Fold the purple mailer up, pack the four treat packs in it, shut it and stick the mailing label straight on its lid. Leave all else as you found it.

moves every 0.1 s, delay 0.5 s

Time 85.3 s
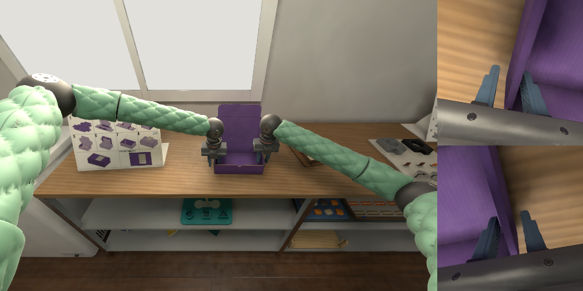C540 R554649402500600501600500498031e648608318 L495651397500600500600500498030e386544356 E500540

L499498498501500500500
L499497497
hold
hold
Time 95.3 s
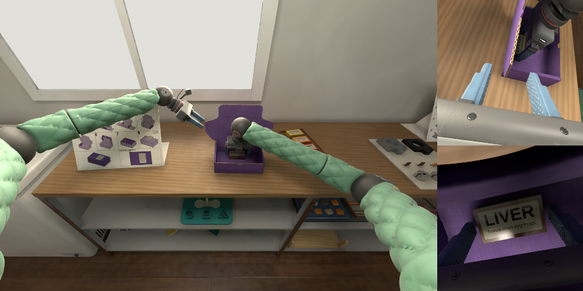C540 R525659420501597526600500498102e626618331 L482618431577564496498496400050e357575336 E500540

R519455491500499500500e514481502
R536471493500498500500e525484492
R550489495500498500500e533490481
R556498496500498500500e535493476
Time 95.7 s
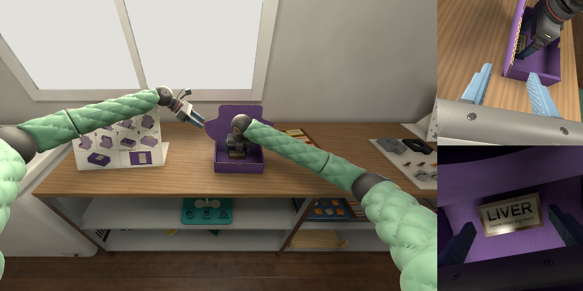C540 R526649419501597526600500498102e627615332 L482618431577564496498496400050e357575336 E500540

R556499497500498500500e534492475
R555500498500497500500
R556500499500497500500
R555501501500497500500
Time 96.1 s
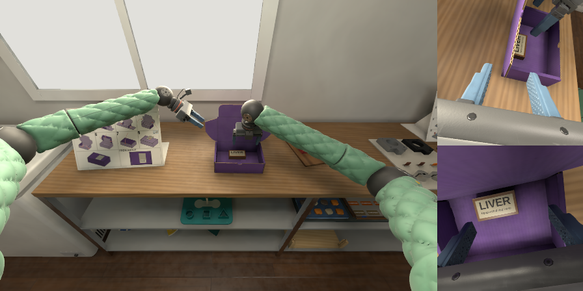C540 R540637416501597526600499500102e639608327 L482617431577564496498496400050e357575336 E500540

R555503504500497500500
R553504507500497500500
R553504510500497500500e516490484
R553505512500497499500
